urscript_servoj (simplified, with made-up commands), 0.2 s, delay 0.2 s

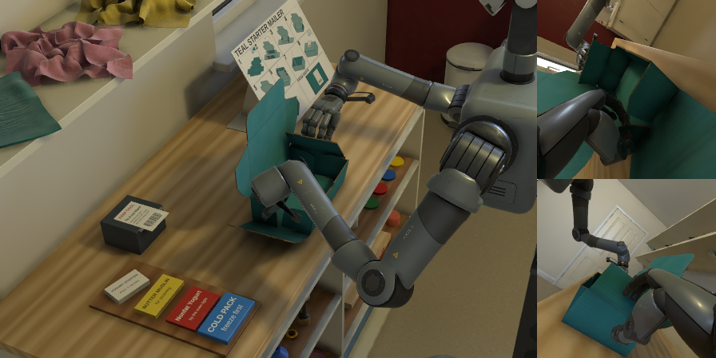R joints 21 29 0 84 105 -88 -74, 549 -156 98, 2 64 -77, 3 77 64, 58, tips 17 10 124, 27 83 124, 6 86 124, -16 84 121. L joints 17 33 -24 107 61 -65 -65, 572 117 46, 42 -5 -91, 0 100 -5, 0, tips 18 -35 107, 24 -50 108, 6 -45 63, -14 -43 57. Torso joints 737. Base. Camera -135 1408 1248, 38 -70 -60, -89 -45 -5
right: servoj([0.3694, 0.4995, -0.0023, 1.4610, 1.8305, -1.5419, -1.2978])
right: rq_move(100)
right: set_thumb([0.017, 0.010, 0.124])
right: set_index([0.027, 0.083, 0.124])
right: set_middle([0.006, 0.086, 0.124])
right: set_ring([-0.016, 0.084, 0.121])
left: servoj([0.3043, 0.5837, -0.4136, 1.8668, 1.0581, -1.1340, -1.1258])
left: rq_move(255)
left: set_thumb([0.018, -0.035, 0.107])
left: set_index([0.024, -0.050, 0.108])
left: set_middle([0.006, -0.045, 0.063])
left: set_ring([-0.014, -0.043, 0.057])
set_torso([0.737])
set_base([0.000, 0.000, 0.0000])

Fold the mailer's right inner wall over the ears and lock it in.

right: servoj([0.3805, 0.4501, -0.0706, 1.4863, 1.7610, -1.4732, -1.2790])
right: rq_move(93)
right: set_thumb([0.017, 0.008, 0.124])
right: set_index([0.027, 0.086, 0.125])
right: set_middle([0.006, 0.085, 0.124])
right: set_ring([-0.016, 0.085, 0.121])
left: servoj([0.3044, 0.5828, -0.4168, 1.8585, 1.0606, -1.1335, -1.1330])
left: set_thumb([0.021, -0.047, 0.103])
left: set_index([0.023, -0.036, 0.096])
left: set_ring([-0.013, -0.043, 0.057])
set_base([0.000, 0.000, 0.0004])
